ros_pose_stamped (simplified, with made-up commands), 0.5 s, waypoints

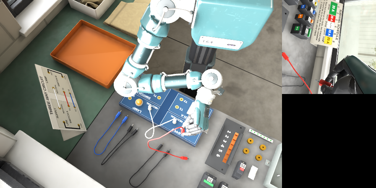R 348 -38 222, 40 -63 -66, 86 52 2, 0, tips 19 36 124, 16 57 125, 7 45 62, -10 44 56, -22 42 51. Base. Camera 634 -103 1113, -41 -13 -90, -21 98 -5
pose: {position: {x: 0.3478, y: -0.0381, z: 0.2223}, orientation: {x: 0.451, y: 0.792, z: -0.194, w: 0.362}}
gripper: {position: 0.0000}
thumb: {thumb_x: 0.0187, thumb_y: 0.0362, thumb_z: 0.1239}
index: {index_x: 0.0159, index_y: 0.0572, index_z: 0.1253}
middle: {middle_x: 0.0067, middle_y: 0.0449, middle_z: 0.0623}
ring: {ring_x: -0.0101, ring_y: 0.0435, ring_z: 0.0555}
little: {little_x: -0.0223, little_y: 0.0419, little_z: 0.0509}
base: {forward: 0.0000, left: 0.0000, turn_left: 0.000}

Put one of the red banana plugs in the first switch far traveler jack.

pose: {position: {x: 0.2378, y: -0.0443, z: 0.1985}, orientation: {x: 0.447, y: 0.791, z: -0.197, w: 0.368}}
thumb: {thumb_x: 0.0208, thumb_y: 0.0637, thumb_z: 0.1114}
index: {index_x: 0.0221, index_y: 0.0284, index_z: 0.1107}
middle: {middle_x: 0.0067, middle_y: 0.0450, middle_z: 0.0627}
ring: {ring_x: -0.0102, ring_y: 0.0437, ring_z: 0.0552}
little: {little_x: -0.0215, little_y: 0.0419, little_z: 0.0502}
base: {forward: -0.0001, left: 0.0001, turn_left: 0.000}
